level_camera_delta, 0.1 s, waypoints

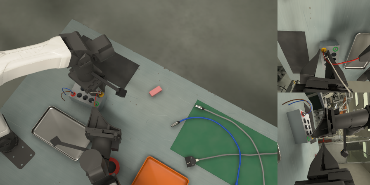R -138 851 259, 12 11 99, 1 -99 11, 0. L -128 898 334, 0 100 0, -65 0 -76, 22. Camera 962, 0 94 35, 100 0 0

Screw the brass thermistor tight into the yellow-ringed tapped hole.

R500500499500499501500 L501500501500491500500
